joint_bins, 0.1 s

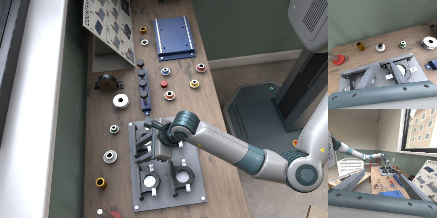R joints 1 46 24 118 -53 75 -45, 458 -300 253, 26 96 -7, 96 -27 -10, 128. L joints 53 43 -48 91 48 -70 -155, 793 323 57, 59 -11 -80, -18 -98 0, 54. Torso joints 662. Camera 727 674 937, -5 -50 -86, -99 17 -4

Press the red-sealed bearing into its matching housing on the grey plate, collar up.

128 128 128 128 128 128 128 255 131 129 129 130 130 124 129 107 128
